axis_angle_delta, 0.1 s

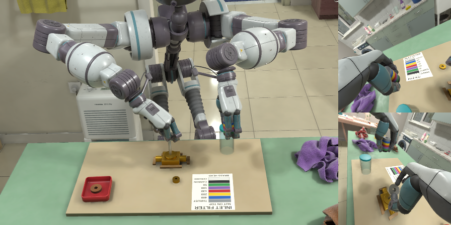R 808 -197 126, -11 20 -97, 86 51 1, 17, tips 25 32 134, 26 83 135, 9 56 80. L 896 0 176, 1 1 -100, -100 -3 -1, 29, tips 22 -34 153, 33 -82 154, 10 -84 154. Camera 2145 -396 1103, -83 13 -54, 20 98 -8

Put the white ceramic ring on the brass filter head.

right position: -0.1 0.0 -0.5; gripper: 0.2; thumb: 0.0 0.4 -0.1; index: 0.1 -0.4 -0.1; middle: 0.0 0.0 0.0
left position: 0.0 0.0 0.0; gripper: 1.5; thumb: 0.0 -1.4 -0.4; index: -0.1 0.5 -0.1; middle: 0.0 0.8 -0.3
